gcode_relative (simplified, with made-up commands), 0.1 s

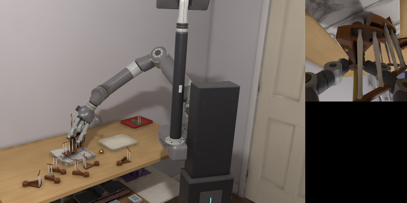R 437 595 147, -1 58 -82, -100 -2 0, 21, tips 0 -22 175, 30 99 175, 0 22 177, -30 99 175. Base. Camera -1366 643 873, 92 -26 -29, -26 -96 4

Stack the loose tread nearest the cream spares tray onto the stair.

G91 G1 X0.3 Y-0.3 Z-1.8 A0.3 B0.0 C0.0 S6.4
